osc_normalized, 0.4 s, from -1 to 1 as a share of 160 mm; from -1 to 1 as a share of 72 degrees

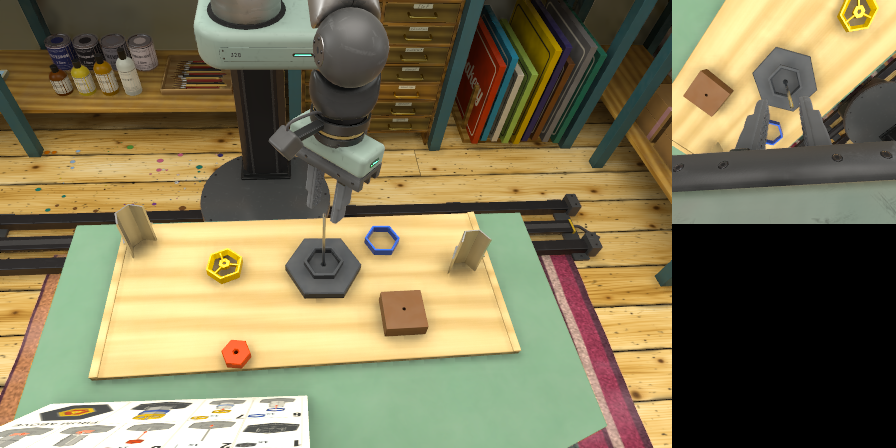R 617 130 909, 10 -9 -99, -67 -74 0, 30. Camera 1034 85 1401, -61 9 -78, 8 100 5

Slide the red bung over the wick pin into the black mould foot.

[0.306, -0.299, -0.056, 0.167, 0.123, -0.312, -0.06]
